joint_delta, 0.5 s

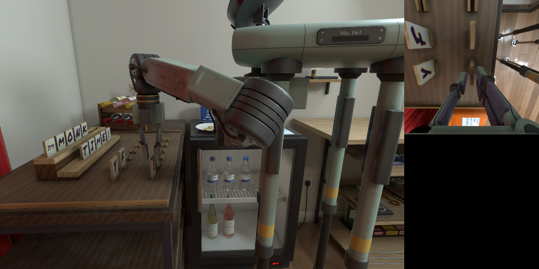R joints -108 106 56 136 53 100 37, 447 146 970, 0 0 -100, -96 -29 0, 20. Torso joints 594. Base. Camera 143 730 1200, 24 -94 -26, -97 -25 0

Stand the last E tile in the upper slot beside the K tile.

R499489520517521488496480 B500500500
